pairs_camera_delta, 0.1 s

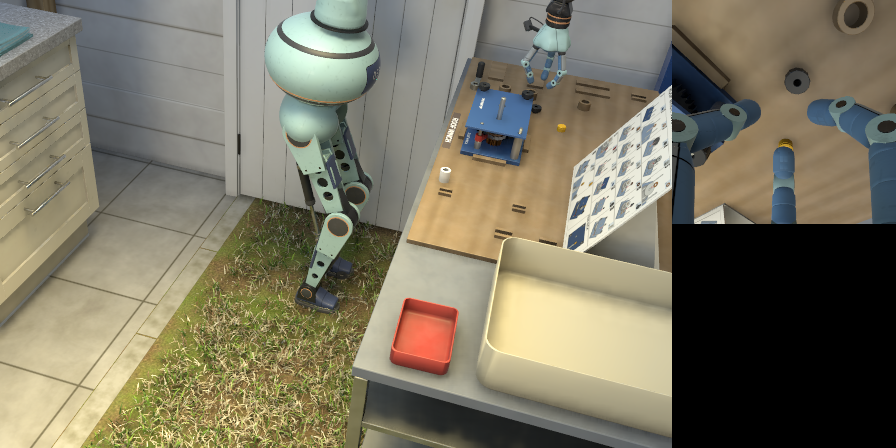R 544 -383 1937, -8 80 59, 99 3 11, 40, tips 0 -28 146, 24 14 146, -25 14 147. Base. Camera 1755, 8 -80 -59

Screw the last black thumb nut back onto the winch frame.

position x=+6 y=+8 z=+19 rotation rx=+2.2 ry=-20.4 rz=-15.1 grip=+1 thumb thumb_x=+0 thumb_y=+0 thumb_z=+0 index index_x=+0 index_y=+0 index_z=+0 middle middle_x=+0 middle_y=+0 middle_z=+0 | base forward=+0 left=+0 turn_left=+0.0
